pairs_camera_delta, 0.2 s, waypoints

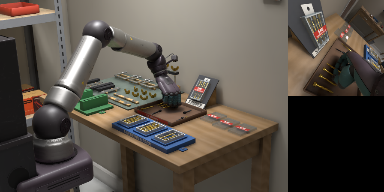R 109 47 1860, -5 91 42, 64 35 -68, 0, tips 18 38 106, 19 54 107, 6 44 70, -10 40 62, -21 39 56. Base. Camera 653, -4 -95 -32

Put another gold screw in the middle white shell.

position x=+0 y=-14 z=-6 rotation rx=+0.3 ry=-2.8 rz=-1.1 grip=+1 thumb thumb_x=+0 thumb_y=+2 thumb_z=-1 index index_x=+0 index_y=-3 index_z=-1 middle middle_x=+0 middle_y=+0 middle_z=-3 ring ring_x=+0 ring_y=+0 ring_z=-3 little little_x=+0 little_y=+0 little_z=-1 | base forward=+0 left=+0 turn_left=+0.0
